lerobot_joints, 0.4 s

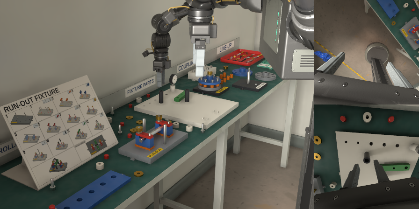R joints 85 55 -116 75 -60 5 -53, 511 -525 103, 0 0 -100, -27 -96 0, 38. L joints 144 47 -124 128 -76 33 165, 400 330 442, 0 0 -100, 0 -100 0, 110. Torso joints 888. Base. Camera 486 1482 781, 2 -93 -37, -100 -2 0
{"right_j1.pos": 85.3, "right_j2.pos": 55.4, "right_j3.pos": -116.0, "right_j4.pos": 74.9, "right_j5.pos": -60.3, "right_j6.pos": 5.1, "right_j7.pos": -52.7, "right_grip.pos": 34, "left_j1.pos": 144.3, "left_j2.pos": 47.2, "left_j3.pos": -123.6, "left_j4.pos": 128.4, "left_j5.pos": -75.8, "left_j6.pos": 32.7, "left_j7.pos": 164.6, "left_grip.pos": 100, "t1.pos": 887.6, "forward.pos": 0.0, "left.pos": 0.0, "turn_left.pos": 0.0}

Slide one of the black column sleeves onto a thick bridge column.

{"right_j1.pos": 83.0, "right_j2.pos": 54.5, "right_j3.pos": -116.0, "right_j4.pos": 73.1, "right_j5.pos": -58.3, "right_j6.pos": 5.1, "right_j7.pos": -53.1, "right_grip.pos": 34, "left_j1.pos": 144.3, "left_j2.pos": 47.2, "left_j3.pos": -123.7, "left_j4.pos": 128.4, "left_j5.pos": -75.8, "left_j6.pos": 32.7, "left_j7.pos": 164.5, "left_grip.pos": 100, "t1.pos": 887.5, "forward.pos": 0.0, "left.pos": 0.0, "turn_left.pos": 0.0}
